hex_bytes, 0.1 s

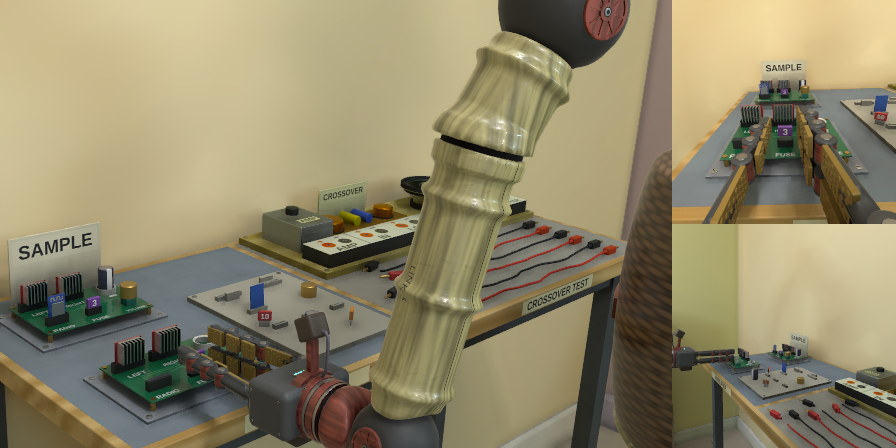R -118 458 951, -71 5 71, 71 -1 71, 30. Camera 509, 2 30 95, 100 -6 0

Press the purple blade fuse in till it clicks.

8287FA7C5800800800C5C
